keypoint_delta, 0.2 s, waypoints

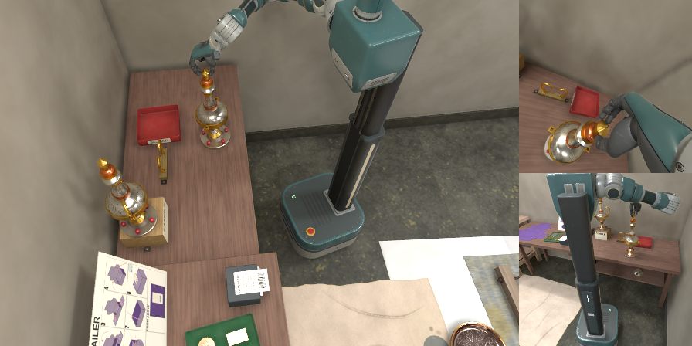R -203 1037 1066, 1 100 0, -98 0 21, 30, tips 15 23 124, 24 68 125, 6 68 125, -10 42 57, -22 41 52. Base. Camera 2165, 0 86 52, 100 0 0

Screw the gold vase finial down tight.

R502500501504499519494499480t500501500i500502500m500502500r500500505l501498506 B500500500
